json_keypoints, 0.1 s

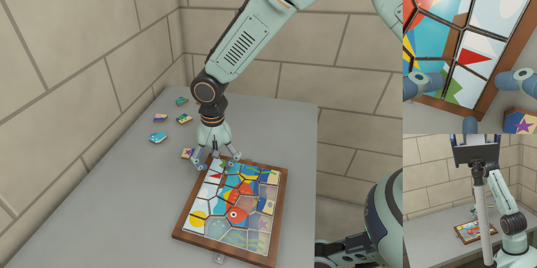R 473 -24 45, -3 0 -100, 99 -16 -3, 59, tips 0 -38 139, 33 19 139, -32 19 139. Base. Camera 315 467 580, 29 -71 -64, -94 -33 -5
{"arm": {"points": [477.1, -23.2, 165.0, 434.4, -17.5, 46.2, 512.5, -30.1, 43.9], "thumb": [0.0, -37.6, 139.2], "index": [32.7, 18.7, 139.1], "middle": [-32.4, 18.9, 139.1]}, "base": [0.0, 0.0, 0.000]}

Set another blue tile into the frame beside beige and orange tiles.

{"arm": {"points": [489.7, -31.1, 165.0, 451.0, -11.5, 46.4, 520.7, -48.6, 43.8], "thumb": [0.0, -37.7, 139.0], "index": [32.5, 18.7, 138.9], "middle": [-32.2, 18.9, 139.2]}}
